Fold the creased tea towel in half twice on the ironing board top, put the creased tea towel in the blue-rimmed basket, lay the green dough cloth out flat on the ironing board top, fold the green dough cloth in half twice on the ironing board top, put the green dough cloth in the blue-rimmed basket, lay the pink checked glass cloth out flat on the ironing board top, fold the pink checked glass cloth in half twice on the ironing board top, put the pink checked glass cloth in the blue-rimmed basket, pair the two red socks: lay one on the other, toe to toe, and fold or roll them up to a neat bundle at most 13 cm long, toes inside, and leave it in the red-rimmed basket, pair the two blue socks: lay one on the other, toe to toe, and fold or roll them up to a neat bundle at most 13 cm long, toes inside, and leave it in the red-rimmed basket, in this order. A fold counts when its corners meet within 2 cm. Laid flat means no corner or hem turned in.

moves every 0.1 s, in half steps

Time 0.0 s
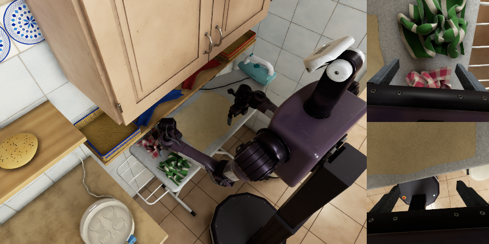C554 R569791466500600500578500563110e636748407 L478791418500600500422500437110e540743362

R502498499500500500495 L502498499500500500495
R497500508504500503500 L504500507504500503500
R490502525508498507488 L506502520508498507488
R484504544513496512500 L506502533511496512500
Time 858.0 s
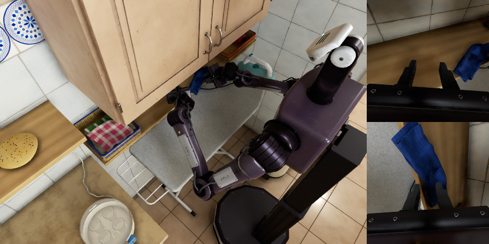C554 R525743499456571555455430556030e634736470 L483728466474550583595500530044e519734345

R506494490505498504500
hold
hold
hold
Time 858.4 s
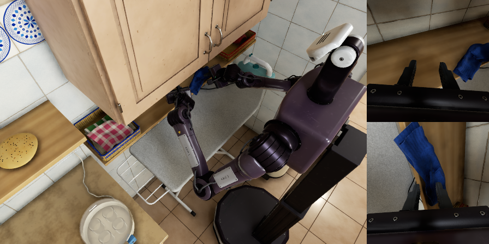C554 R526743498454569556456428554030e636735472 L483728466474550583595500530044e519734345

R498492505499500498494
R495486512496500497486
R491486518494500496500
R487490522493500495481
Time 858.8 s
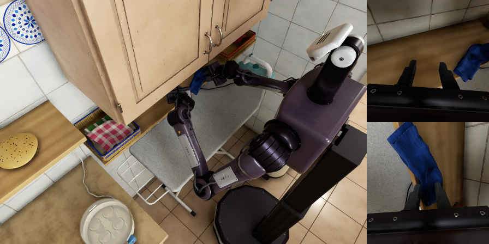C554 R524741501456572554455430556019e632737468 L483728466474550583595500530044e519734345

R485494523495498496500
R483498524495498496497
R483502524495498496500
R483504524495498496500
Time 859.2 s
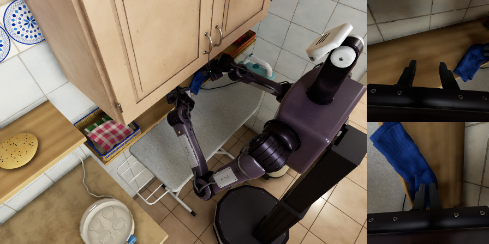C554 R520741507458576550451435558007e624738464 L483728466474550583595500530044e519734345

R481502525494498496500
R480502526494498496493
R480506523495498496500
R481508521495498496500
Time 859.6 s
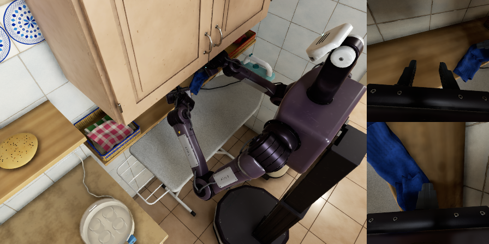C554 R515742512460579546448439560000e616737461 L483728466474550583595500530044e519734345

R491514513
R498514505
R503510501500500500500
hold
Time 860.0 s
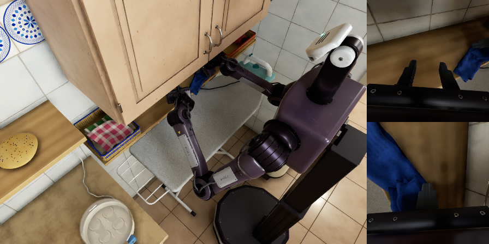C554 R513745514461581544447441561000e613736461 L483728466474550583595500530044e519735345

hold
hold
R503500496
R504504495
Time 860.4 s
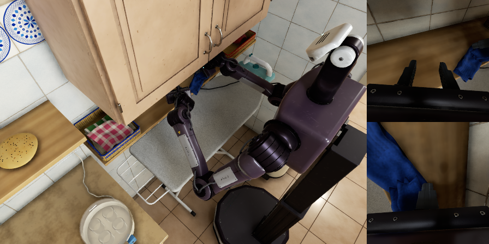C554 R513746514461581544447441561000e614736461 L483728466474550583595500530044e519734345

R506506495
R504506495
R504506495
R506504495
